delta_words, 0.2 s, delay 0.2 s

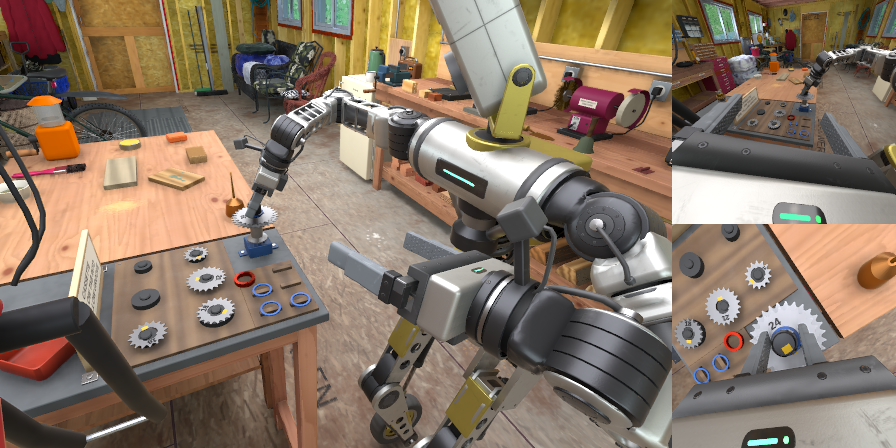R -193 432 793, -45 89 -2, -6 0 100, 39. L 54 225 328, -65 7 76, 74 27 61, 110. Base. Camera 549, 1 51 86, 100 -2 0

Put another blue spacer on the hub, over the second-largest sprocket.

R right 1 down 5 tipaway 0 close 4 L right 0 B500500500
